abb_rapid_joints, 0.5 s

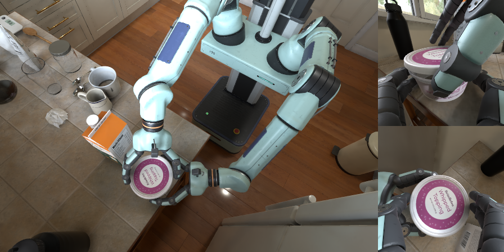R joints -31 63 -37 56 22 46 30, 878 2 989, 51 27 -82, 63 -77 14, 137, tips 0 -81 177, 15 76 179, -15 81 177. L joints 0 68 -10 69 86 65 -70, 873 15 932, 57 -81 -14, -82 -58 0, 119, tips 0 74 177, 15 -69 178, -15 -65 178. Torso joints 488. Camera 947 168 1651, -39 -23 -89, -57 82 4
T_ROB_R: MoveAbsJ [-30.6,63.3,-36.7,56.1,21.5,45.5,30.3], vmax, fine, tool0;
T_ROB_R: g_MoveTo 137.1;
T_ROB_R: Set_thumb [0.0,-81.2,176.9];
T_ROB_R: Set_index [15.2,75.8,178.7];
T_ROB_R: Set_middle [-15.2,80.9,177.2];
T_ROB_L: MoveAbsJ [-0.3,67.8,-9.8,69.2,85.7,64.9,-70.4], vmax, fine, tool0;
T_ROB_L: g_MoveTo 118.8;
T_ROB_L: Set_thumb [0.0,74.3,176.6];
T_ROB_L: Set_index [15.2,-69.0,177.9];
T_ROB_L: Set_middle [-15.2,-65.1,178.5];
Set_torso [488.5];

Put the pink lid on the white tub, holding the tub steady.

T_ROB_R: MoveAbsJ [-30.5,63.3,-35.9,57.9,22.5,43.2,30.0], vmax, fine, tool0;
T_ROB_R: g_MoveTo 122.1;
T_ROB_R: Set_thumb [0.0,-78.5,177.4];
T_ROB_R: Set_index [15.2,76.3,178.7];
T_ROB_R: Set_middle [-15.2,74.8,178.6];
T_ROB_L: MoveAbsJ [-0.3,67.8,-9.8,69.2,85.7,64.9,-70.5], vmax, fine, tool0;
T_ROB_L: g_MoveTo 104.4;
T_ROB_L: Set_thumb [0.0,70.7,177.5];
T_ROB_L: Set_index [15.2,-64.4,179.0];
T_ROB_L: Set_middle [-15.2,-64.4,178.5];
